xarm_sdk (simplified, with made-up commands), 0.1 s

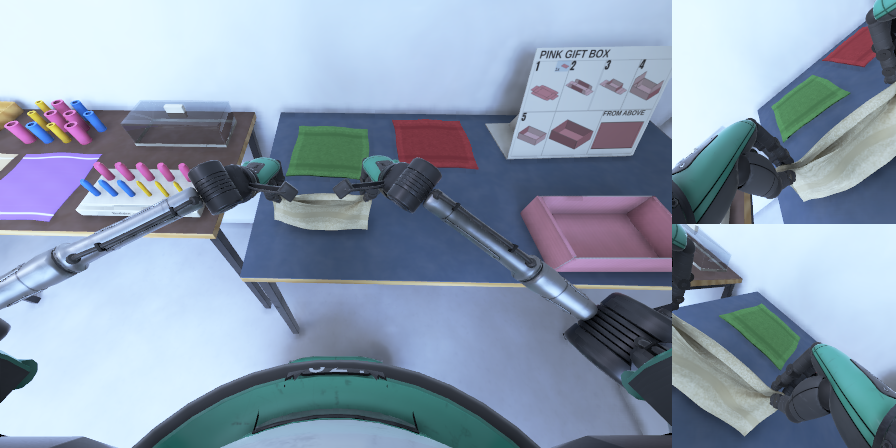R 497 -72 122, 20 8 -98, 97 13 21, 2, tips 17 33 125, 24 49 125, 3 51 127, -12 47 122, -28 49 109. L 495 132 118, 19 -8 -98, -97 14 -20, 4, tips 14 -34 125, 19 -53 126, 4 -54 126, -13 -47 122, -28 -49 109. Base. Head 0 52. Camera 103 0 567, 56 0 -83, 0 -100 0
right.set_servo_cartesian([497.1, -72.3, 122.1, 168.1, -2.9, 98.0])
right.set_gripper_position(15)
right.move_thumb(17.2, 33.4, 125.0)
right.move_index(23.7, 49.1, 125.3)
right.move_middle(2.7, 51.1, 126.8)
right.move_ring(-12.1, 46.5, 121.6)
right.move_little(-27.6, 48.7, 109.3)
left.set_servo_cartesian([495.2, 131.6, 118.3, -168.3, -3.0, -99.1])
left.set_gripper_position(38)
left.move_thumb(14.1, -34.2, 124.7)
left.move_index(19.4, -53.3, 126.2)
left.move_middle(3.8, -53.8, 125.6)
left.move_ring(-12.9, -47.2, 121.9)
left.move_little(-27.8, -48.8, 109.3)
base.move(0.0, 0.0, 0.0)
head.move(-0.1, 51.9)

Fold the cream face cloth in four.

right.set_servo_cartesian([490.0, -73.1, 112.8, 165.6, -2.7, 98.1])
right.set_gripper_position(0)
right.move_thumb(18.1, 58.0, 115.9)
right.move_index(19.4, 36.3, 119.6)
right.move_middle(4.3, 42.0, 122.0)
right.move_ring(-12.1, 47.2, 121.5)
right.move_little(-27.7, 48.7, 109.3)
left.set_servo_cartesian([488.4, 132.6, 109.5, -165.7, -2.7, -98.7])
left.set_gripper_position(0)
left.move_thumb(17.0, -58.8, 115.3)
left.move_index(19.8, -39.1, 120.5)
left.move_middle(4.4, -46.9, 122.5)
left.move_ring(-12.8, -47.7, 121.7)
left.move_little(-27.8, -49.5, 109.3)
base.move(0.0, 0.1, 0.0)
